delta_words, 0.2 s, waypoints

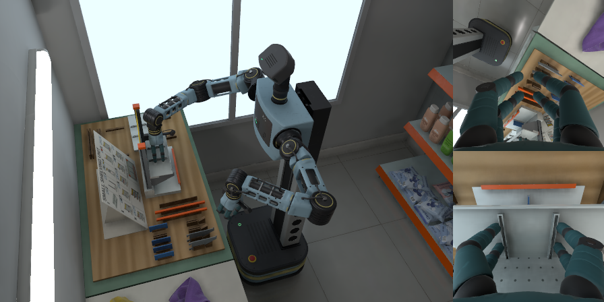R -298 1451 1347, -1 100 -1, 23 0 -97, 83, tips 18 -50 131, 19 50 131, -19 50 131, -19 -50 131. L 39 1361 944, -9 99 9, -70 0 -72, 15, tips 19 15 131, 19 -16 131, -19 -15 131, -19 16 131. Base. Camera 1611, 2 73 68, 100 -2 0

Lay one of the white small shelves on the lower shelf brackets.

R down 4 near 1 close 15t500507501i500490501m500491501r500509501 L right 0 open 1t500500499i500500499m500499500r500500500 B500500500
